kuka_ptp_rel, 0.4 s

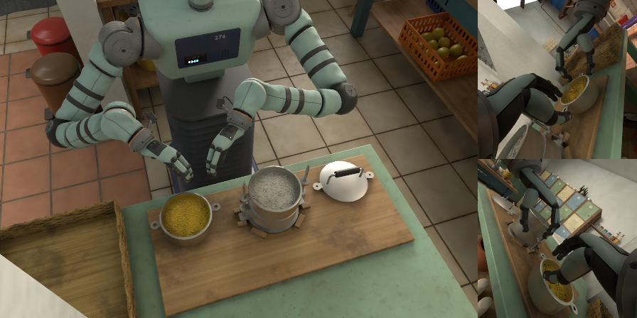R joints 30 51 -4 137 75 -74 38, 480 -160 947, 36 31 -88, 69 54 47, 33, tips 13 16 104, 18 62 105, 4 62 105. L joints 72 34 -52 124 49 -80 75, 482 -75 950, 33 -33 -88, -64 61 -47, 33, tips 12 -17 104, 17 -62 106, 3 -62 105. Torso joints 166. Base. Camera 1018 -171 1752, -55 16 -82, 28 96 0

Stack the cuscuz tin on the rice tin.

R: PTP_REL {A1 -3.98, A2 2.76, A3 5.67, A4 -12.94, A5 15.86, A6 9.00, A7 -26.17}
R: GRIP(34.0)
L: PTP_REL {A1 2.27, A2 -10.14, A3 -3.19, A4 -12.14, A5 -7.70, A6 0.84, A7 0.83}
L: GRIP(33.5)
